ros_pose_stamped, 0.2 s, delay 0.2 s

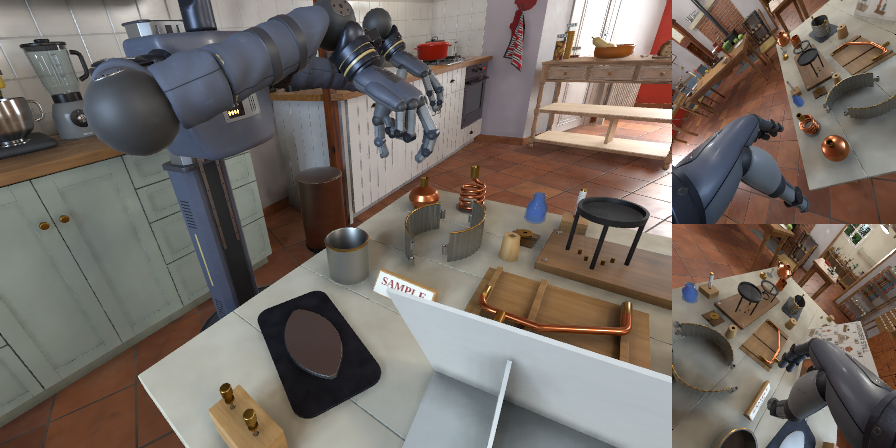R 573 -101 1015, 2 0 -100, 100 -4 2, 48, tips 15 15 124, 23 77 125, 6 80 125, -10 40 66, -21 39 60. L 473 265 1019, 0 0 -100, -100 0 0, 96, tips 15 12 123, 21 -106 124, 4 -106 125, -12 -107 122, -28 -104 102. Camera 757 -617 1181, -47 74 -48, 87 49 -9
right_pose: {position: {x: 0.5726, y: -0.1010, z: 1.0152}, orientation: {x: 0.722, y: 0.692, z: 0.006, w: 0.007}}
right_gripper: {position: 0.0483}
right_thumb: {thumb_x: 0.0151, thumb_y: 0.0151, thumb_z: 0.1245}
right_index: {index_x: 0.0234, index_y: 0.0772, index_z: 0.1254}
right_middle: {middle_x: 0.0060, middle_y: 0.0796, middle_z: 0.1254}
right_ring: {ring_x: -0.0097, ring_y: 0.0404, ring_z: 0.0663}
right_little: {little_x: -0.0215, little_y: 0.0387, little_z: 0.0600}
left_pose: {position: {x: 0.4727, y: 0.2647, z: 1.0187}, orientation: {x: -0.707, y: 0.707, z: 0.000, w: 0.000}}
left_gripper: {position: 0.0960}
left_thumb: {thumb_x: 0.0151, thumb_y: 0.0120, thumb_z: 0.1231}
left_index: {index_x: 0.0211, index_y: -0.1057, index_z: 0.1242}
left_middle: {middle_x: 0.0040, middle_y: -0.1062, middle_z: 0.1253}
left_ring: {ring_x: -0.0125, ring_y: -0.1069, ring_z: 0.1215}
left_little: {little_x: -0.0281, little_y: -0.1044, little_z: 0.1022}

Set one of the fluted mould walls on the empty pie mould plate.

right_pose: {position: {x: 0.6271, y: -0.0370, z: 0.9642}, orientation: {x: 0.729, y: 0.684, z: 0.013, w: 0.012}}
right_gripper: {position: 0.0229}
right_thumb: {thumb_x: 0.0151, thumb_y: 0.0287, thumb_z: 0.1245}
right_index: {index_x: 0.0235, index_y: 0.0645, index_z: 0.1255}
right_middle: {middle_x: 0.0060, middle_y: 0.0668, middle_z: 0.1255}
right_ring: {ring_x: -0.0098, ring_y: 0.0406, ring_z: 0.0662}
right_little: {little_x: -0.0213, little_y: 0.0387, little_z: 0.0600}
left_pose: {position: {x: 0.4727, y: 0.2646, z: 1.0187}, orientation: {x: -0.708, y: 0.707, z: 0.000, w: 0.000}}
